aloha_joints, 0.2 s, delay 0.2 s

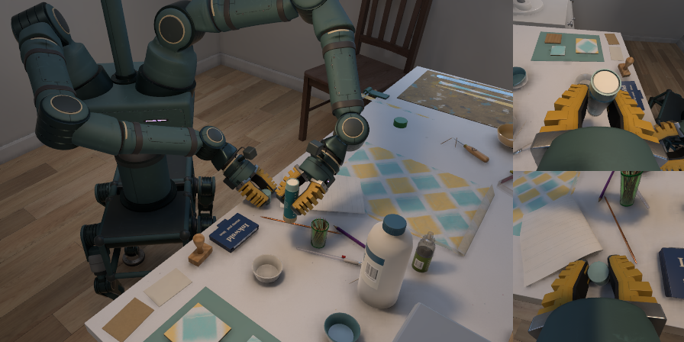R joints -9 105 47 95 14 -49 90, 389 374 23, 42 71 -57, 86 -51 0, 25. L joints 68 52 38 89 19 47 62, 549 408 136, 47 -71 -53, -83 -55 0, 25. Torso joints 96. Camera 1222 278 731, -80 7 -60, 9 100 -1
[1.191, 0.903, 0.658, 1.551, 0.323, 0.814, 1.084, 0.28, -0.160, 1.835, 0.814, 1.652, 0.244, -0.853, 1.563, 0.29, 0.096]

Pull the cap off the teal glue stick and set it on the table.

[1.218, 0.898, 0.695, 1.638, 0.404, 0.638, 1.085, 0.07, -0.159, 1.837, 0.814, 1.651, 0.243, -0.853, 1.564, 0.58, 0.096]
